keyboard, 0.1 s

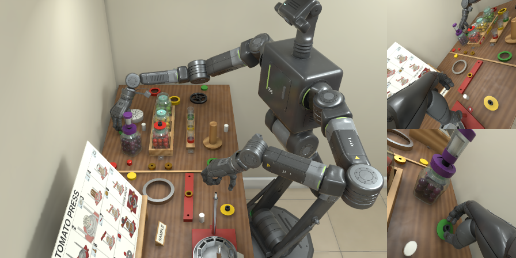R -319 1155 1439, 0 100 0, -57 0 -82, 24, tips 15 27 124, 24 66 126, 6 66 125, -10 40 66, -21 39 59. L 92 984 923, 0 100 1, 91 0 -42, 60, tips 15 -9 124, 24 -85 125, 6 -85 125, -10 -40 66, -21 -39 59. Base. Camera 1191, 0 63 78, 100 0 0

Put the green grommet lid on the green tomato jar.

R> f2 x7 index 0 -4 0 middle 0 -2 0 L> x1
